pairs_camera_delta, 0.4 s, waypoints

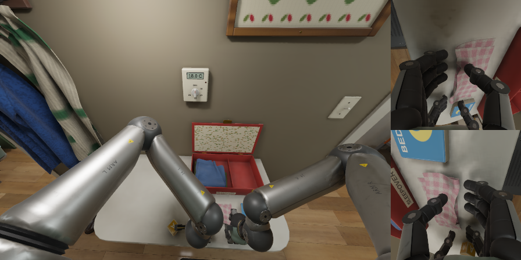R 158 412 563, -7 52 85, -6 85 -53, 27, tips 0 -23 145, 23 22 146, 0 22 147, -23 22 147. L 32 409 567, 10 53 84, 4 -85 53, 27, tips 0 23 145, 23 -22 147, 0 -22 146, -23 -22 146. Base. Camera 714, 0 -77 -64

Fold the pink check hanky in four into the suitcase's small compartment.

R: position x=+4 y=+1 z=-25 rotation rx=-9.6 ry=-0.2 rz=-0.5 grip=+1 thumb thumb_x=+0 thumb_y=-1 thumb_z=+0 index index_x=+0 index_y=+0 index_z=+0 middle middle_x=+0 middle_y=+1 middle_z=+0 ring ring_x=+0 ring_y=+1 ring_z=+0 | L: position x=-9 y=+1 z=-23 rotation rx=-9.4 ry=-0.9 rz=+1.0 grip=+1 thumb thumb_x=+0 thumb_y=+1 thumb_z=+0 index index_x=+0 index_y=+0 index_z=+0 middle middle_x=+0 middle_y=-2 middle_z=+0 ring ring_x=+0 ring_y=-1 ring_z=+0 | base forward=+0 left=+0 turn_left=+0.0
